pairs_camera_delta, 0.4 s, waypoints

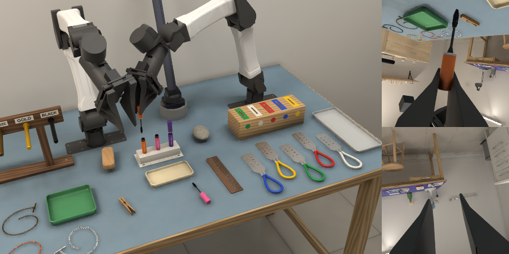R -160 -5 1097, 58 79 -19, 73 -41 54, 36. L -151 -49 1284, -36 88 -30, 89 24 -39, 14. Camera 854, -4 -83 -56

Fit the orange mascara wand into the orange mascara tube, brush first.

R: position x=+0 y=+0 z=+0 rotation rx=+0.0 ry=+0.0 rz=-0.1 | L: position x=+0 y=+6 z=+3 rotation rx=-0.2 ry=+0.2 rz=-0.2 grip=-10
